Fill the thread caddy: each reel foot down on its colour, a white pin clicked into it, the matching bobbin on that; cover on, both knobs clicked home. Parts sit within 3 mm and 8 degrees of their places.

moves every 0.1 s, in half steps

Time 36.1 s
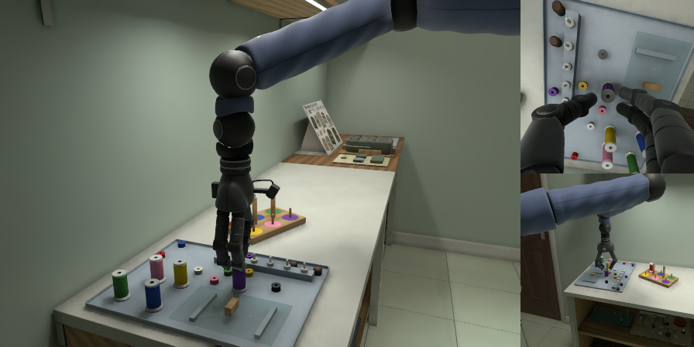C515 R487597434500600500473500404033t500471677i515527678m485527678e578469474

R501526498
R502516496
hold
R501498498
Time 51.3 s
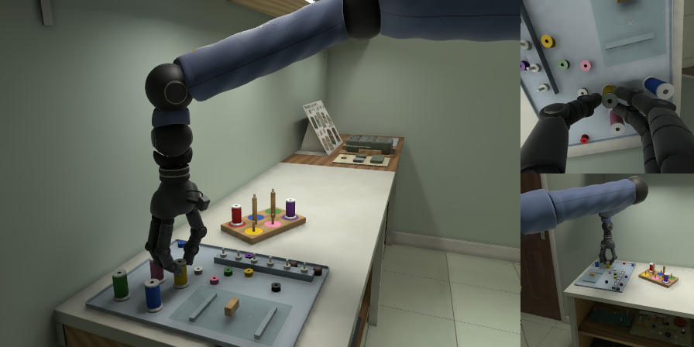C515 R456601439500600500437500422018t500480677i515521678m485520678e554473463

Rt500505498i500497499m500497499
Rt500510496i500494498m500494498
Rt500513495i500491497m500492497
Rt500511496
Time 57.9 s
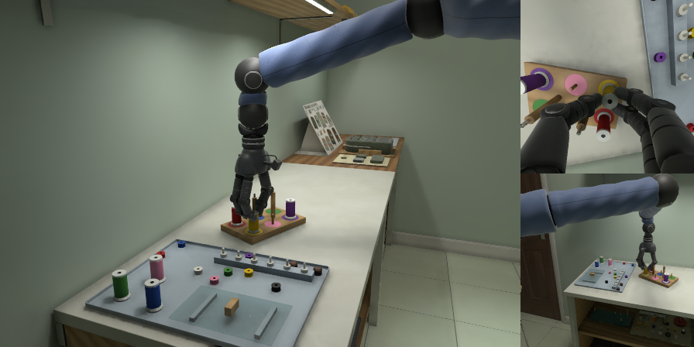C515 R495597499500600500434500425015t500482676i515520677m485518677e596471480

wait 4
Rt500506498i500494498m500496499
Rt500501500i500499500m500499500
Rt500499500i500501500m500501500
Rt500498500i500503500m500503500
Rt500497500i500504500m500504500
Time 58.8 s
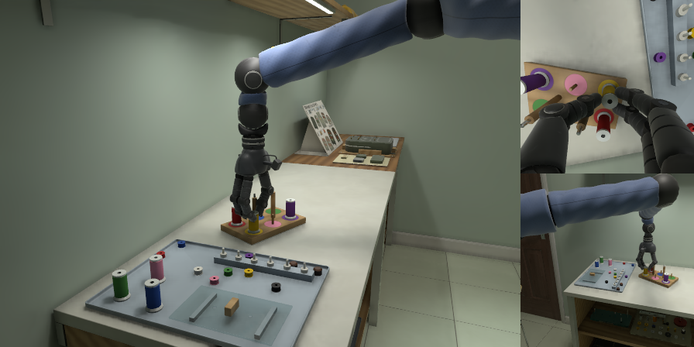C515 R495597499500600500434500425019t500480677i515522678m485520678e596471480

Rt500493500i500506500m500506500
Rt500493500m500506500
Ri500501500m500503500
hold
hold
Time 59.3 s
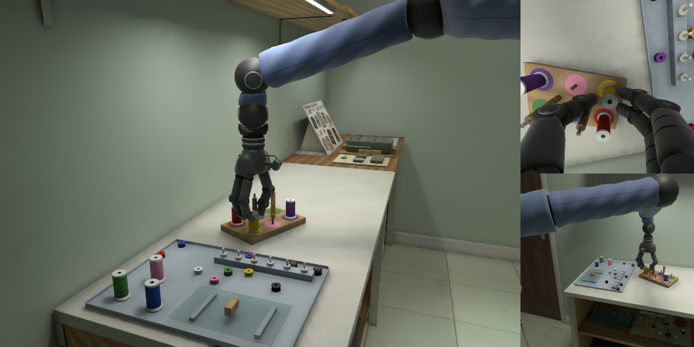C515 R495597499500600500434500425031t500473677i515527678m485526678e596471480

hold
hold
R501482498
R501470498
R497462492
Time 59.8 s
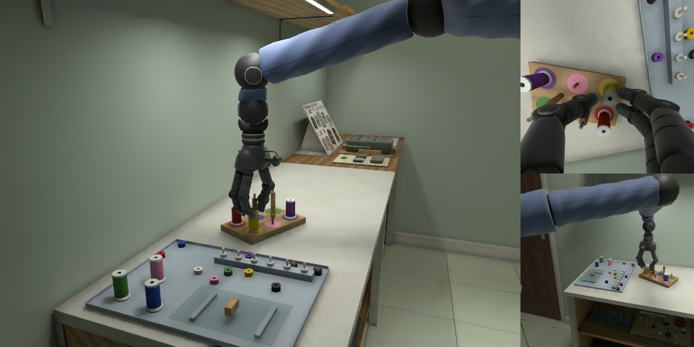C515 R495593499499600500434500425031t500472677i515526678m485526678e597470480

R493466486t500499500i500501501m500501501
R479468473
R463472460i500501500m500501500
R447474442
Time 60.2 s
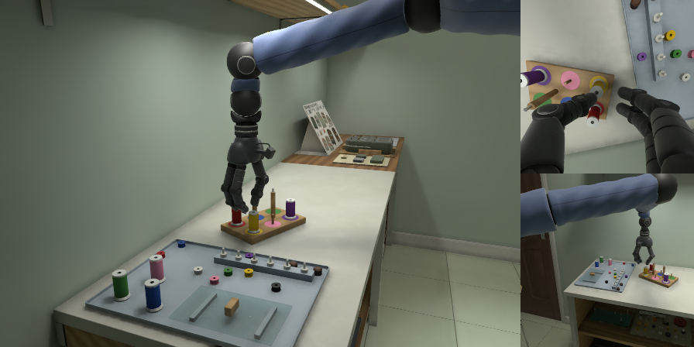C515 R489587493499600500434500425033t500471677i515527678m485527678e594468479

R436476428
R427478418
R425480417500498500500e421490472
R424484414
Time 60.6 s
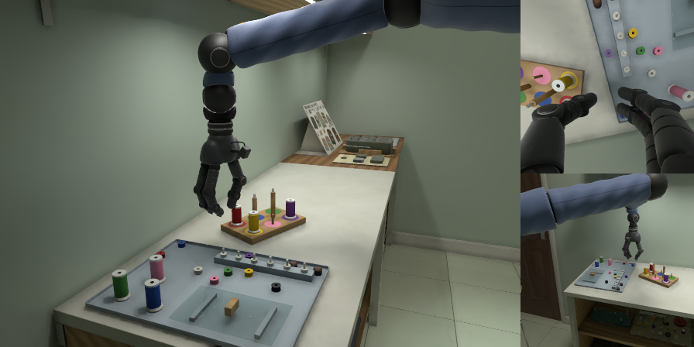C515 R474584477500600500434500425033t500471677i515527678m485527678e581466474

R422486413
R424490414
R424492414e415504460
R424494414e415502456
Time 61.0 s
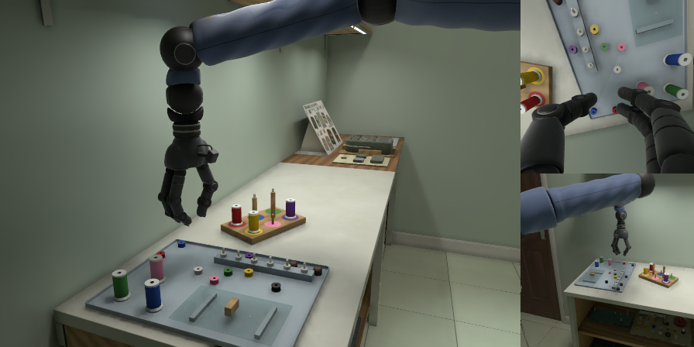C515 R458582460500600500434500425033t500471677i515527678m485527678e564465467

R427496418e421506456
R436502428e427508457
R448506440e440510463
R462510457e455520474
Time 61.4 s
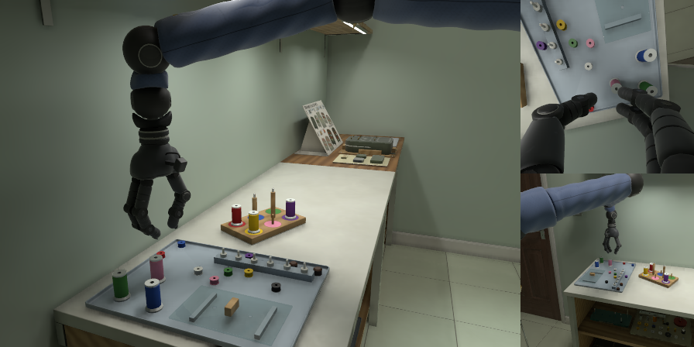C515 R446583447500600500434500425033t500471677i515527678m485527678e549465459

R478512471e469518482
R491516485e482520492
R499514493e489516495
R503508499e493510497
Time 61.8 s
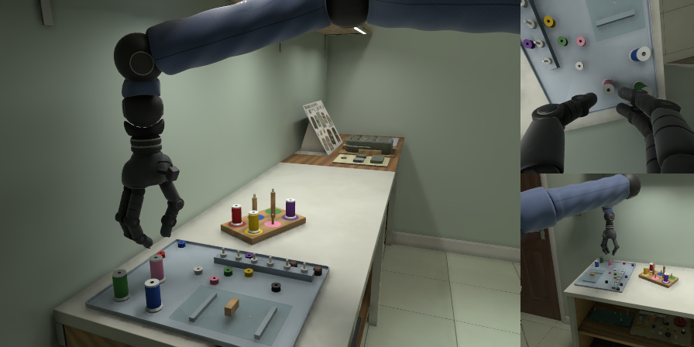C515 R442587443500600500434500425033t500471677i515527678m485527678e546468456

R501504498e495510498
Re495508498
hold
hold
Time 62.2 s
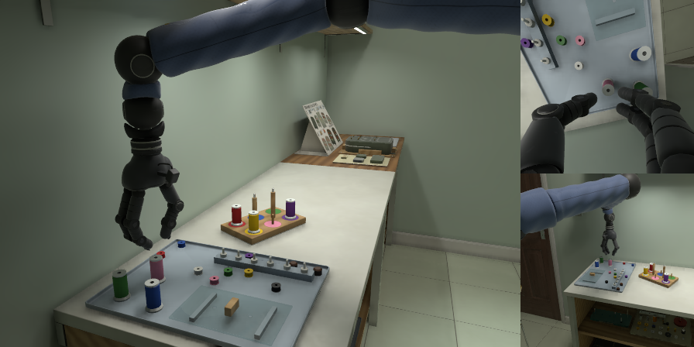C515 R442588444500600500434500425033t500471677i515527678m485527678e545468456

hold
R503512497
R503530497
R503546497
R502552496
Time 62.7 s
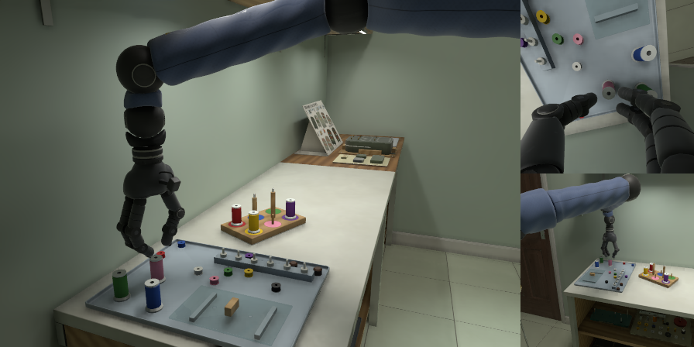C515 R443592444500600500434500425033t500471677i515527678m485527678e545471457

R502544495
R502528496
R502512496
hold
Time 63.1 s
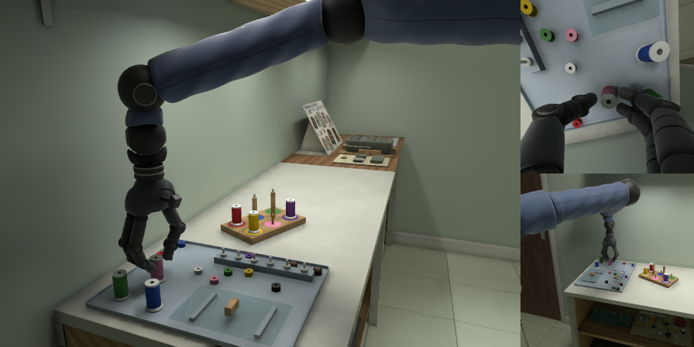C515 R443601443500600500434500425033t500471677i515527678m485527678e544476456

hold
hold
Rt500506500i500496500m500495500
hold
Rt500506500i500496500
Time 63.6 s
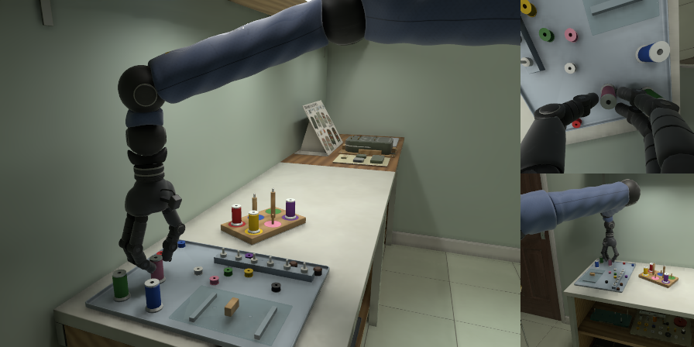C515 R443601443500600500434500425026t500475677i515524678m485524678e544476456

Rt500506500i500495500m500495500
Rt500506500m500495500
Rt500506500i500496500
Rt500501499i500499500m500499500
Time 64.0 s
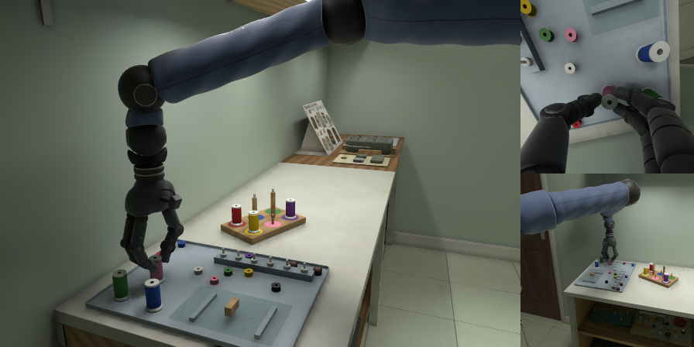C515 R443601443500600500434500425017t500480677i515521678m485520678e544476457

Rt500505498i500497499m500497499
Rt500509496i500493498m500493498
Rt500513495i500491497m500491497
Rt500511495
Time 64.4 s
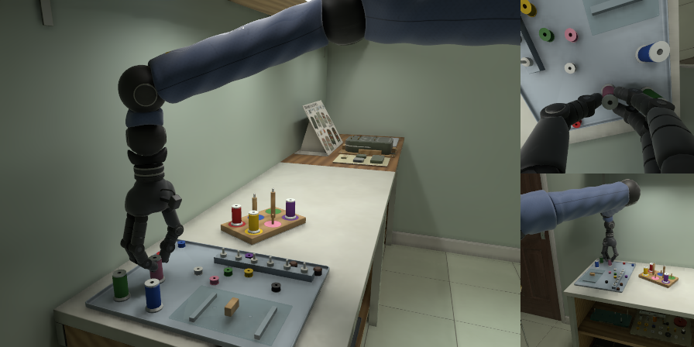C515 R443601443500600500434500425016t500482676i515520678m485520678e544476457

Rt500512496i500491497m500490497
Rt500511496
Rm500490496
hold
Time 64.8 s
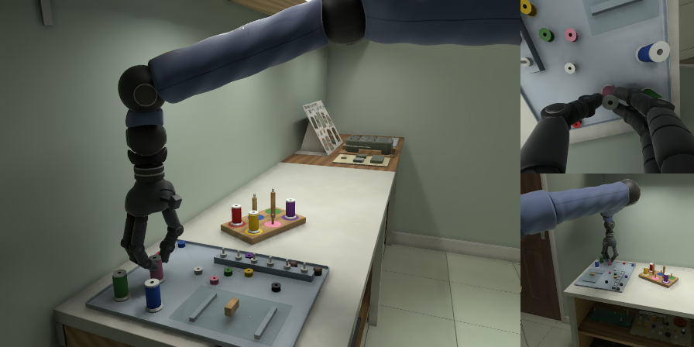C515 R443601443500600500434500425015t500482676i515520678m485519678e544476457

R501490498
R501476498
R507462503500492500500
R517452512500482500500
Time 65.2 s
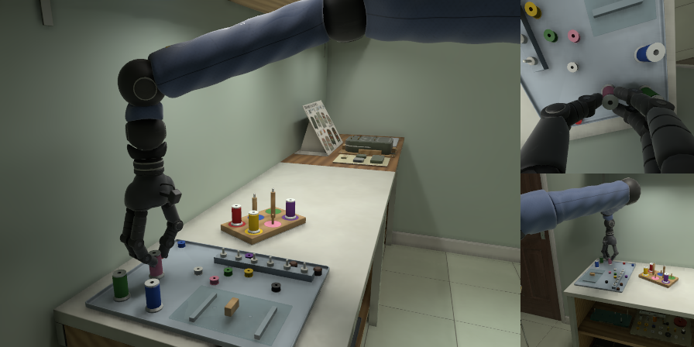C515 R443597444500600500436500423015t500482676i515520678m485519678e545474457

R531450529500474500500e525466513
R547450547500468500500
R562454562501464498500
R573460573501462498500
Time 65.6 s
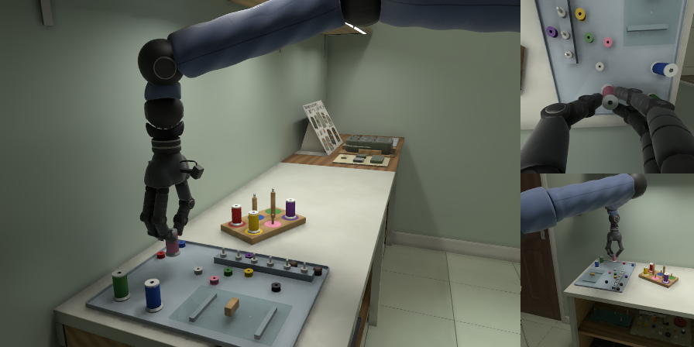C515 R450589451499600500451500413015t500482676i515520678m485519678e555466463

R574464576500462500500
R579470578498462499500e569480532
R577472578501462498500e567478527
R579474578501462498500e568482525
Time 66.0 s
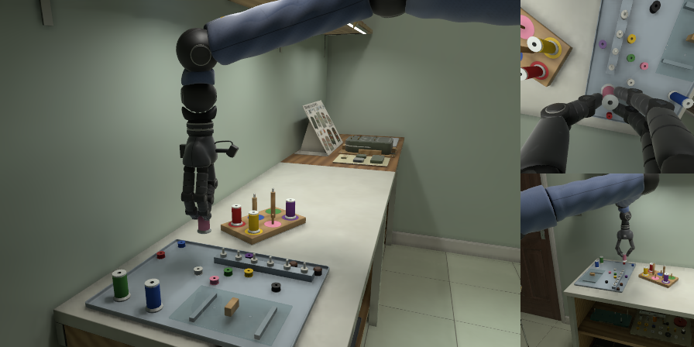C515 R468582470499600500481500402014t500482676i515520678m485519678e572460470

R581478579501462498500e569494526
R582482582501462498500e570496524
R580486581501464498500e565496520
R580490581501462498500e562500518
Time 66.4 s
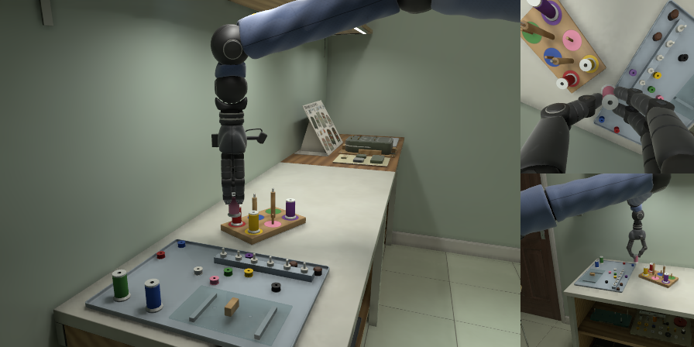C515 R485579487500600500508500400014t500482676i515520678m485519678e588458475

R578492580500462500500e563500517
R577498578500462500500e554508515
R572504571501462498500e552528516
R563512560503464499500e544532515
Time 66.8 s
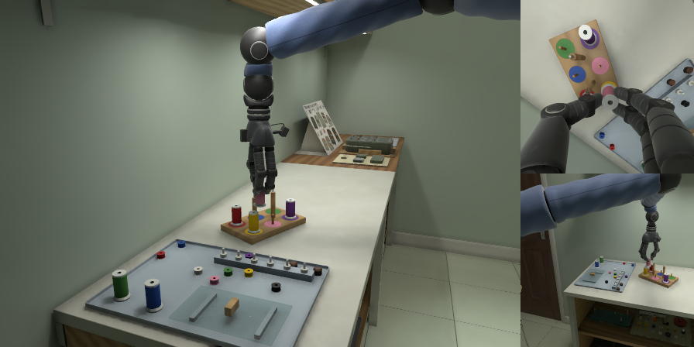C515 R501579504500600499536499407014t500482676i515520678m485519678e602460479

R547522547503468499500e526526509
R533528530501472498500
R516526514500482500500
R505518502502492501500
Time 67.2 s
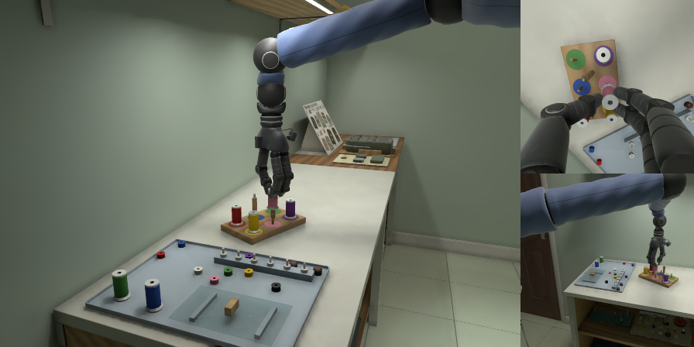C515 R508585511500600499553499415014t500482676i515520678m485519678e607464481

R501510498502498501500e494524504
R502504496e496528505
R503502497e497520503
Re496508500
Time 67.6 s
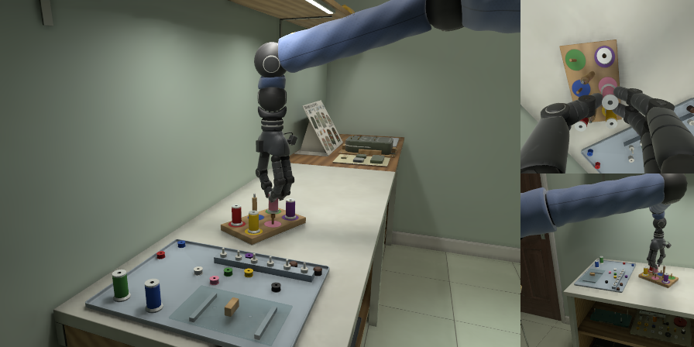C515 R508587511500600500554500416014t500482676i515520678m485519678e608467481

hold
hold
R501496498
hold
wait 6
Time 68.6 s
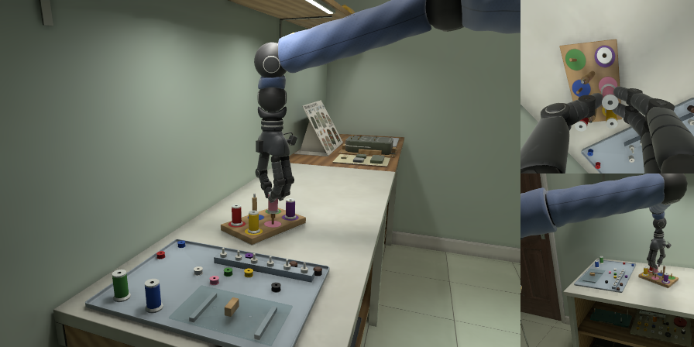C515 R508587511500600500554500416014t500482676i515520678m485519678e608467481

R501500498
R501502498
R501502498
R501502498
